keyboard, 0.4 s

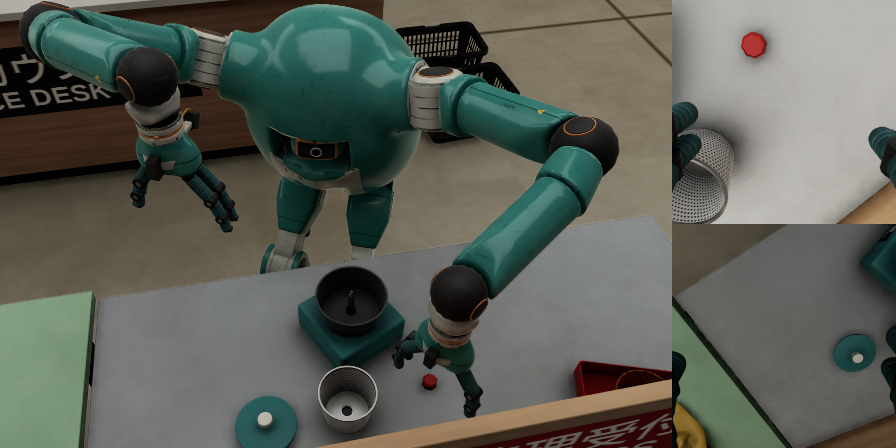R -230 666 632, 0 100 0, 96 0 -27, 126, tips 0 -75 146, 12 74 147, -12 74 147. L 156 867 452, 0 100 -1, 72 0 -70, 112, tips 0 66 146, 12 -64 147, -12 -64 147. Base. Camera 1696, 0 74 67, 100 0 0

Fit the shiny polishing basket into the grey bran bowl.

L> a89 w1 q2
